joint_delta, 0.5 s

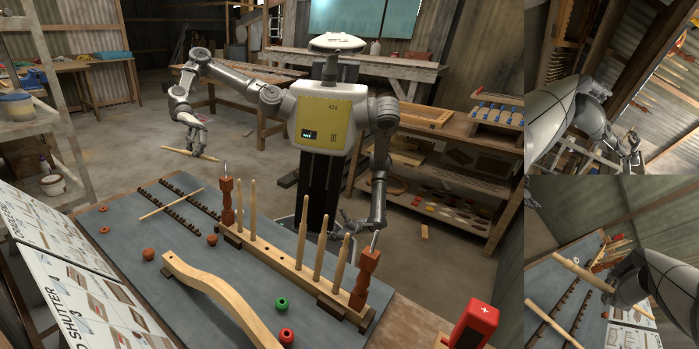R joints 57 116 -78 122 -6 27 55, 502 -380 966, 55 10 -83, 20 95 25, 13, tips 16 36 134, 26 65 135, 7 65 135, -11 47 60. L joints -39 10 -5 101 143 -62 18, 259 138 635, 31 -56 77, -84 22 50, 104, tips 9 10 133, 25 -112 135, 6 -113 135, -11 -113 131. Torso joints 572. Base. Camera 1268 165 1395, -82 -30 -49, -36 93 2

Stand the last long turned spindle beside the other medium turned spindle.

R606394454587340262565487t500516495i498491497m499491496r500499500 B500500500
